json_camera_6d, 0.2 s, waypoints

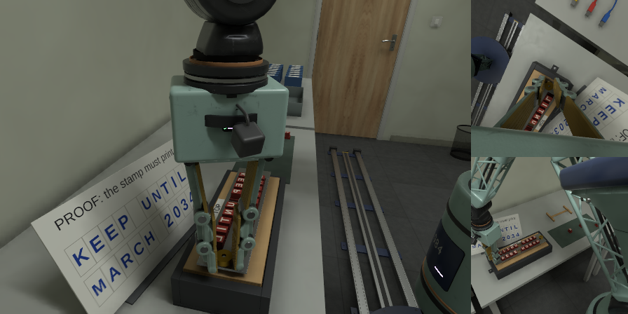R -15 134 422, -2 90 44, -99 6 -16, 24. Base. Camera 413, 3 -90 -43
{"arm": {"position": [-0.015, 0.134, 0.422], "rotation": [0.169, 0.434, -0.885, -0.985, 0.055, -0.161], "gripper": 0.024}, "base": [0.000, 0.000, 0.000]}

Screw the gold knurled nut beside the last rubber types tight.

{"arm": {"position": [-0.025, 0.133, 0.424], "rotation": [-0.716, 0.287, -0.637, -0.698, -0.328, 0.637], "gripper": 0.019}, "base": [0.000, -0.001, 0.000]}
